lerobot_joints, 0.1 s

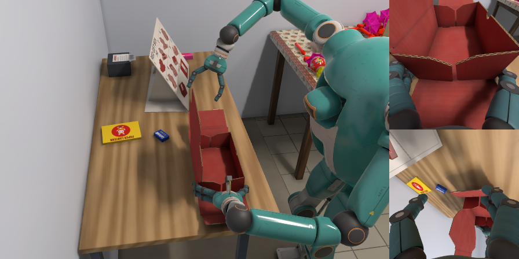R joints 66 95 -61 119 85 -46 -113, 483 -311 148, 44 26 -86, -85 41 -32, 104, tips 0 -61 146, 12 60 147, -12 60 147. L joints 35 26 -7 80 89 -81 9, 488 96 25, 3 -90 -44, -99 2 -10, 126, tips 0 87 138, 12 -86 139, -12 -82 141. Torso joints 467. Base. Camera 674 890 915, -10 -78 -62, -99 13 0
{"right_j1.pos": 65.7, "right_j2.pos": 94.9, "right_j3.pos": -61.0, "right_j4.pos": 119.2, "right_j5.pos": 85.1, "right_j6.pos": -46.3, "right_j7.pos": -113.0, "right_grip.pos": 83, "right_thumb_x.pos": 0.0, "right_thumb_y.pos": -61.3, "right_thumb_z.pos": 146.0, "right_index_x.pos": 11.5, "right_index_y.pos": 59.9, "right_index_z.pos": 147.0, "right_middle_x.pos": -11.5, "right_middle_y.pos": 60.3, "right_middle_z.pos": 147.0, "left_j1.pos": 35.1, "left_j2.pos": 26.0, "left_j3.pos": -7.3, "left_j4.pos": 80.5, "left_j5.pos": 89.5, "left_j6.pos": -81.5, "left_j7.pos": 8.8, "left_grip.pos": 100, "left_thumb_x.pos": 0.0, "left_thumb_y.pos": 86.7, "left_thumb_z.pos": 137.6, "left_index_x.pos": 11.5, "left_index_y.pos": -86.3, "left_index_z.pos": 138.5, "left_middle_x.pos": -11.5, "left_middle_y.pos": -82.0, "left_middle_z.pos": 140.8, "t1.pos": 467.3, "forward.pos": 0.0, "left.pos": 0.0, "turn_left.pos": 0.0}

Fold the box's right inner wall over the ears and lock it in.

{"right_j1.pos": 61.5, "right_j2.pos": 94.9, "right_j3.pos": -62.3, "right_j4.pos": 117.5, "right_j5.pos": 84.9, "right_j6.pos": -38.6, "right_j7.pos": -124.7, "right_grip.pos": 83, "right_thumb_x.pos": 0.0, "right_thumb_y.pos": -61.5, "right_thumb_z.pos": 146.0, "right_index_x.pos": 11.5, "right_index_y.pos": 60.3, "right_index_z.pos": 146.9, "right_middle_x.pos": -11.5, "right_middle_y.pos": 60.7, "right_middle_z.pos": 146.9, "left_j1.pos": 35.3, "left_j2.pos": 26.0, "left_j3.pos": -7.5, "left_j4.pos": 80.0, "left_j5.pos": 89.4, "left_j6.pos": -81.9, "left_j7.pos": 9.0, "left_grip.pos": 100, "left_thumb_x.pos": 0.0, "left_thumb_y.pos": 76.5, "left_thumb_z.pos": 142.7, "left_index_x.pos": 11.5, "left_index_y.pos": -74.4, "left_index_z.pos": 144.4, "left_middle_x.pos": -11.5, "left_middle_y.pos": -69.2, "left_middle_z.pos": 145.8, "t1.pos": 467.0, "forward.pos": 0.1, "left.pos": -0.1, "turn_left.pos": 0.0}
